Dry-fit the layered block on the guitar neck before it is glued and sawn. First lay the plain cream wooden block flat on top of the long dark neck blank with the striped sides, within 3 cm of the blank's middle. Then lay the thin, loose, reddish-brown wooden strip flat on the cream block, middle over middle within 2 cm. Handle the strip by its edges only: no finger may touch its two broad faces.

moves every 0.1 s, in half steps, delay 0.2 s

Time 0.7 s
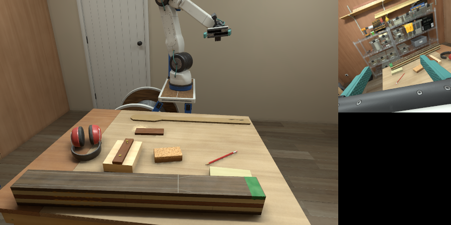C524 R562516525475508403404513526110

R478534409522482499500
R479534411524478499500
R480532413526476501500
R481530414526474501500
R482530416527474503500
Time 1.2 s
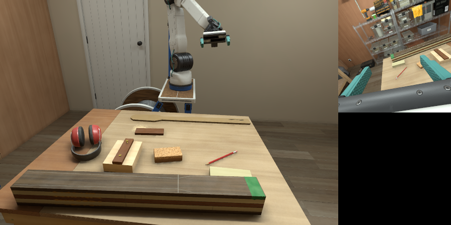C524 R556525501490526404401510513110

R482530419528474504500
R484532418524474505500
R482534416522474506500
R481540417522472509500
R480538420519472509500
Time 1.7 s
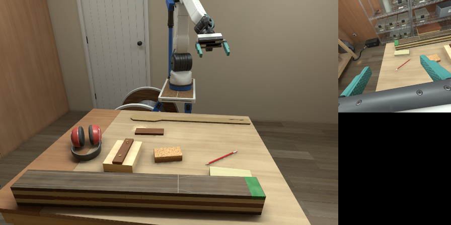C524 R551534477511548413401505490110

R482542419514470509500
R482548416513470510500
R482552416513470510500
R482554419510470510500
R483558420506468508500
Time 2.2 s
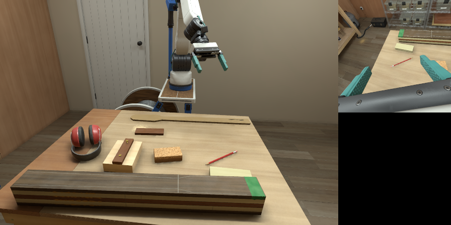C524 R547547454528563428407500463110

R487560422504468505500
R487562422501468502500
R490564426497466500500
R488568427496466498500
R492568429496466498500
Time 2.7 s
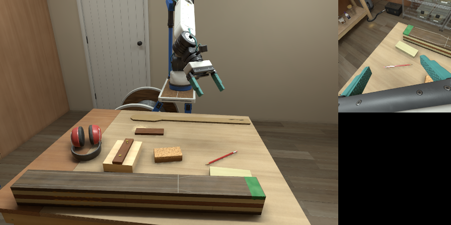C524 R543563432545568442423497436110

R490570430496466495500
R494570435496466495500
R494572438498466497500
R498572440498464497500
R501572444499466498500
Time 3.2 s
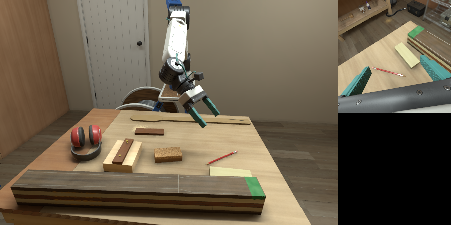C524 R541583413564565459448497415110

R504572452499470498500
R506568461499478498500
R509564471499486498500
R511550482499492498500
R510536490500496500500
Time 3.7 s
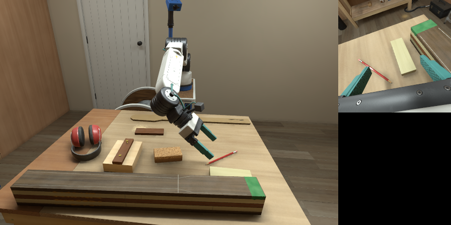C524 R541602400573564478473497404110

R506516495
R503506498
R500500500
hold
hold
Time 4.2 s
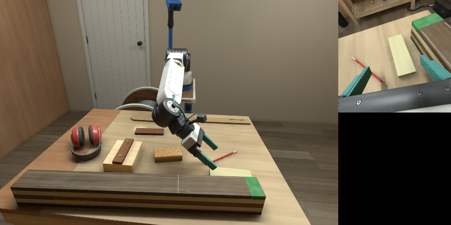C524 R543609398574564480476497403110

R509506498
R518512497
R530524493499502498500
R536530491497504500500
R538536491
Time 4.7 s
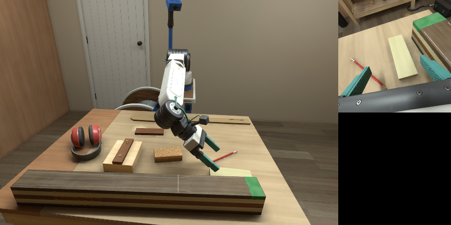C524 R546611398574564480476497403110

R537534493
R534534495
R526526495
R516518498
R510512500
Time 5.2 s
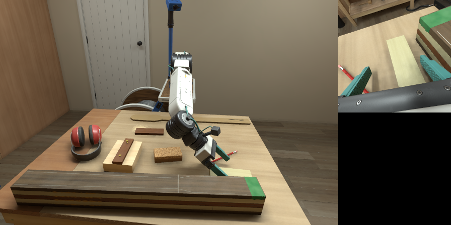C524 R556620396574564478475496403110

R504502499499500498500
R502500499
hold
hold
R500500500500500500460
R500500500500500500460
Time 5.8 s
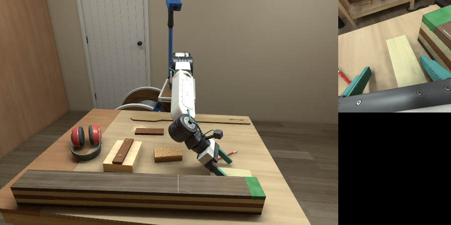C524 R558623395574563478475496403110

R500500500500500500460
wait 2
R501500502500500500460
R501500502500500500460
R500498500500500500460
R500498500500500500490
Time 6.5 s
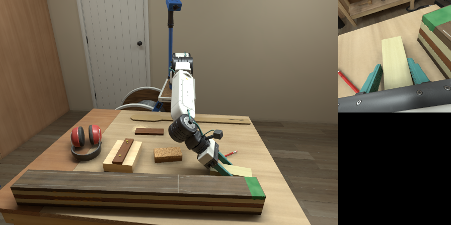C524 R558623395574563478475496403057

R500498500500500500490
R498490501500500500490
R497476500
R493454498500502500500
R488428497500508500500
R478416494500516500500
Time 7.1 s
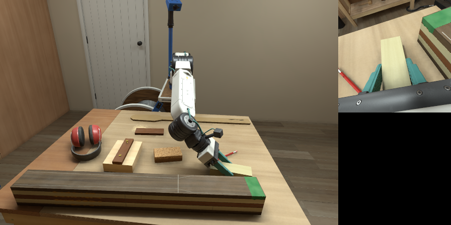C524 R558620395574563478474496403050

R467420489500528500500
R455432486502534499500
R442438483502536499500
R433452480501538502500
R429462481500538500500
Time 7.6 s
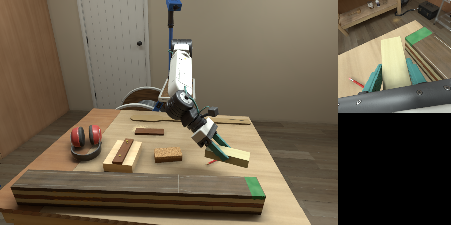C524 R552602393570563466459496409050

R424470482500538500500
R419478481502538499500
R417484479502536499500
R417490479500536500500
R416492480500538500500
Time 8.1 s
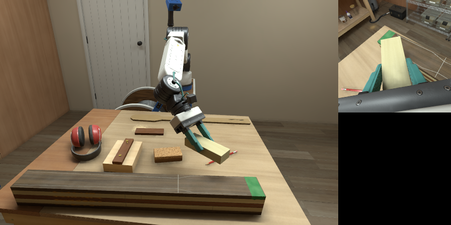C524 R530591387552564443427498432050

R419496481500538500500
R416500480500538500500
R416504480500538500500
R417506482500536500500
R417508482500536500500
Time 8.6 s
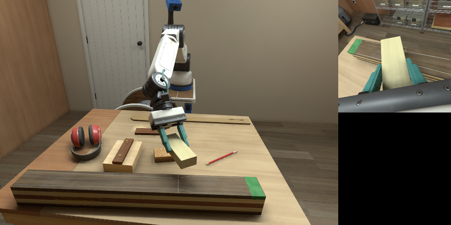C524 R507590381529564429408499461050

R418512484499534498500
R428516486499526498500
R444514489500516500500
R462508493
R479504495500504500500
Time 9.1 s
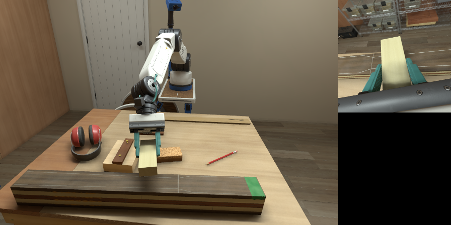C524 R485593377507563423400500491050

R492502499500502500500
hold
hold
R500498500
R499500496
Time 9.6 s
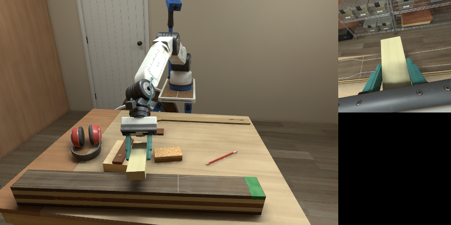C524 R479594375504564423400500495050

R500504490
R500510480
R499518471
R499526471
R499530478
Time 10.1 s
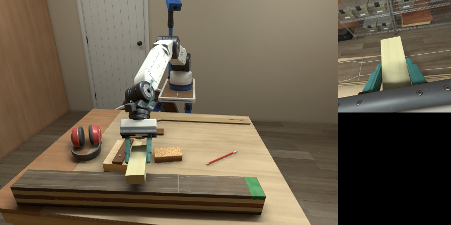C524 R479596372504564423400500495050

R499528488
R499524496498500501500
R499516498
R500512500
R500504500
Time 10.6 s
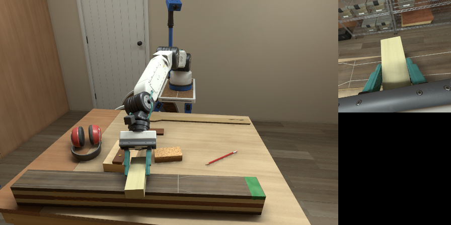C524 R479604368504564423400500495050

hold
hold
R500502500499500498530
hold
hold
hold
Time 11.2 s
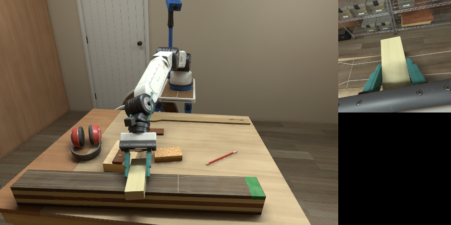C524 R479604368503563422400500495050

hold
hold
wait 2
R501486504
R501470512
R501444524
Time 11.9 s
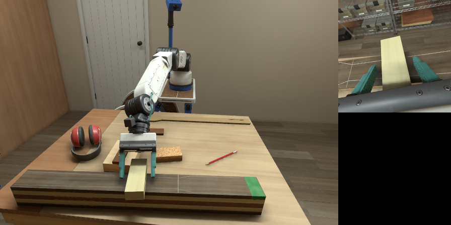C524 R479605368504563422400500495080

R501432539500502500500
R504434556500510500500
R510454570497516500500
R513468578493522500500
R511480582488530501500
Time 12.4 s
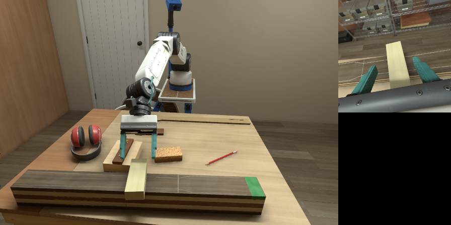C524 R479591376501563422400500499080

R512486580487532502500
R514492582485532504500
R513498585490534503500
R513500585494534502500
R512500583498536501500
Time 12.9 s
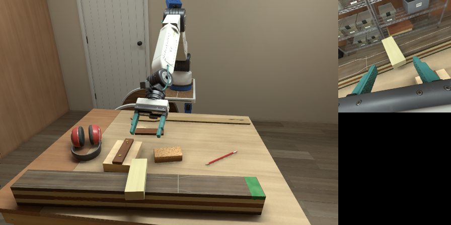C524 R483585398479553418403500525080

R514502579503538500500
R516506578506538498500
R517508577505538496500
R517508577505538496500
R519508576506538495500
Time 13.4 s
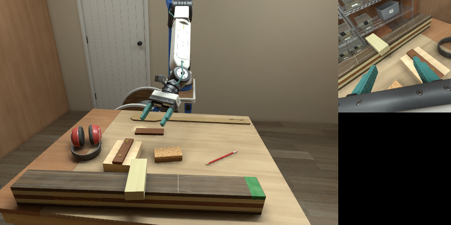C524 R486585421453552429417500555080

R519510573506536495500
R518510571506536495500
R518514571505538494500
R517518570502538493500
R514524566502538493500
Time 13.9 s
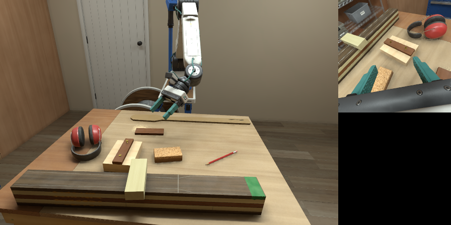C524 R491587442434557451440500580080

R512526563502538493500
R510534560504536495500
R504540556502536496500
R499548548502538496500
R493552540500536497500
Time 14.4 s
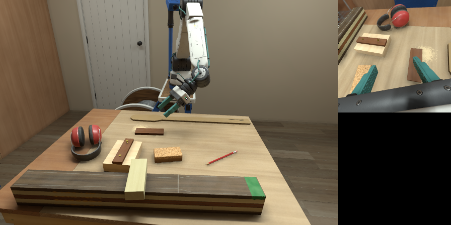C524 R494594461425562478472500596080

R487556530500530497500
R486552518500522497500
R486540508500512500500
R490526503500504500500
hold
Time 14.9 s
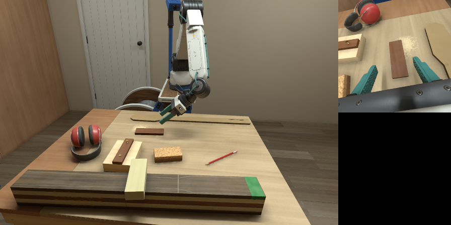C524 R492606471424565500499500600080

R500502500
R500500500
hold
R498502501
R491508502
R481518501
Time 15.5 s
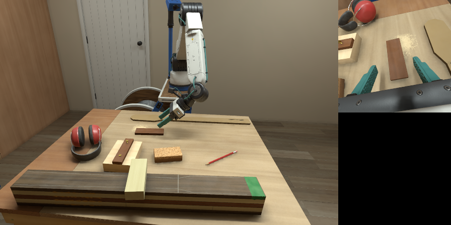C524 R490611471424565502503500600080

R467534502
R458544504498502501500
R458542504
R467534502
R476524501
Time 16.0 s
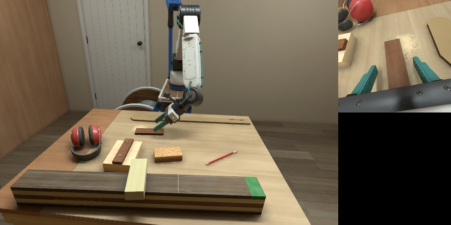C524 R484618472424564502503500600080

R487512500
R493504500
R498502501
hold
hold
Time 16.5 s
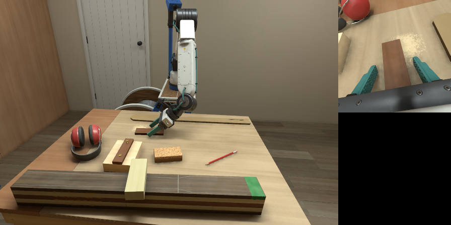C524 R478624472423564502504501600080

R500500500500500500460
R500500500500500500460
R500500500500500500460
hold
R500498500500500500460
R500498500500500500490
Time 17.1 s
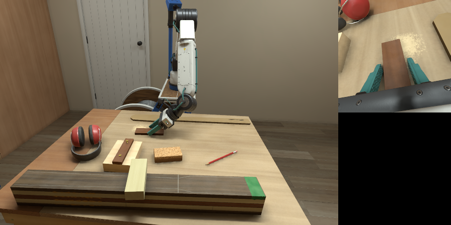C524 R478624472423564502504500600056

R500498500500500500490
R500488500500500500490
R499472498
R500450493500494500500
R500434487500488500500
R501434482501480502500
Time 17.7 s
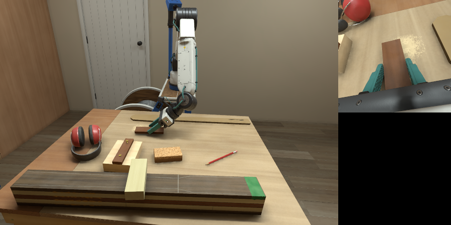C524 R478621472423564502503500600049

R499444476501470502500
R501450472500466503500
R502452469498464504500
R501456462498464504500
R502458459498464504500
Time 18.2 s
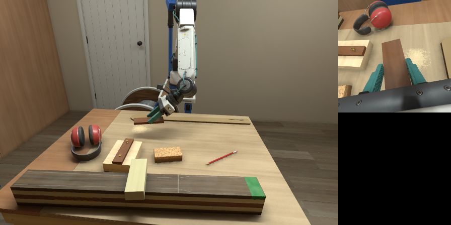C524 R478605466424563486482500598049

R503460453499464506500
R505460449496464505500
R504466445496466505500
R504468442496466505500
R504472438496464505500
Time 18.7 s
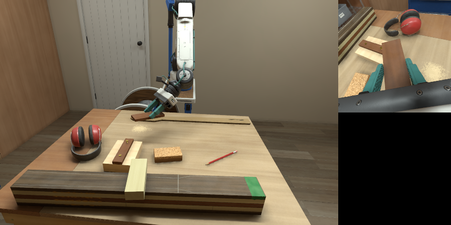C524 R479594454431560460449500586049

R505474436495464504500
R506478434495464504500
R506480431495464504500
R508486427496464501500
R508486424496464501500
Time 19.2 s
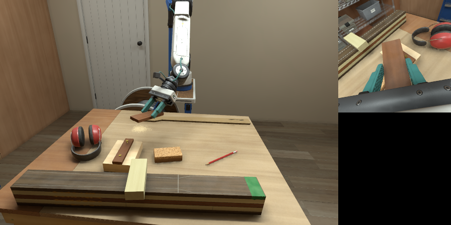C524 R480586437446555437424499565049

R508490420497464500500
R509492418499464498500
R508498417503466498500
R509500411510466497500
R508504410513468498500
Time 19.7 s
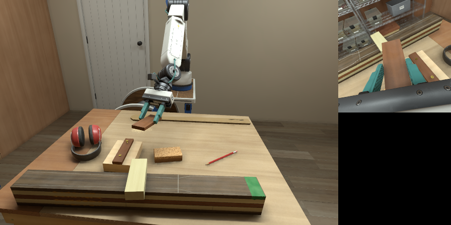C524 R483583416470553421407500536049

R509504408513468498500
R510506403510470497500
R507508402508476497500
R507510405503484498500
R506512414500490500500
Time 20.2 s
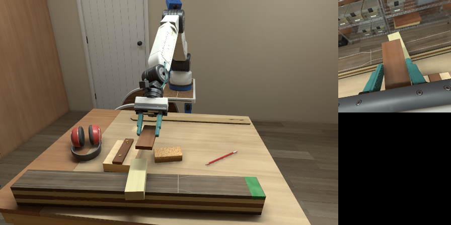C524 R485585391495563422400499506049

R503512430
R502510446499498498500
R501504464
R500504480498500501500
hold
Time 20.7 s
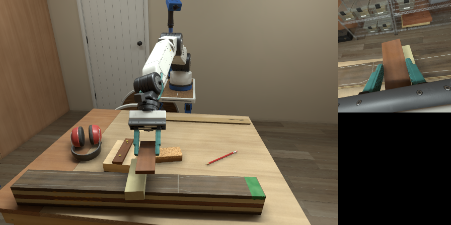C524 R486588371502565424400500497049

hold
hold
hold
R493502500
R484506499
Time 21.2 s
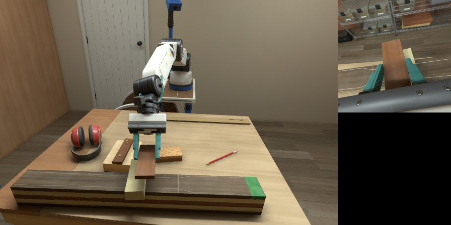C524 R486588368502564423400499497049

R474516499
R470522500500500497500
R473528500
R483530500
R492528499
